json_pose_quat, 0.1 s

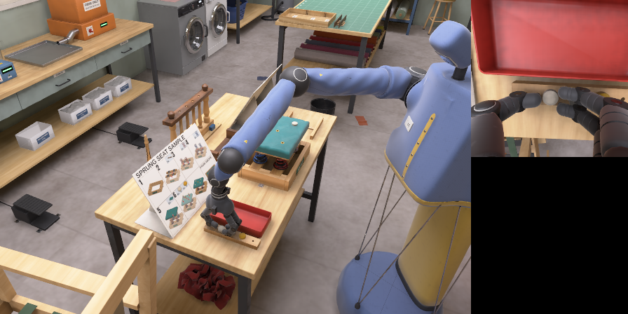R 931 152 885, -1 0 -100, -86 51 0, 26, tips 0 -25 158, 15 23 159, -15 23 160. Base. Camera 960 1204 1992, -7 -81 -58, -100 8 0
{"arm": {"position": [0.931, 0.152, 0.885], "rotation": [0.003, 0.495, -0.869, 0.000], "gripper": 0.026, "thumb": [0.000, -0.025, 0.158], "index": [0.015, 0.023, 0.159], "middle": [-0.015, 0.023, 0.160]}, "base": [0.000, 0.000, 0.000]}

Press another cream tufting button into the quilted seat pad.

{"arm": {"position": [0.932, 0.153, 0.882], "rotation": [0.003, 0.495, -0.869, 0.001], "gripper": 0.025, "thumb": [0.000, -0.022, 0.158], "index": [0.015, 0.021, 0.160], "middle": [-0.015, 0.021, 0.160]}}
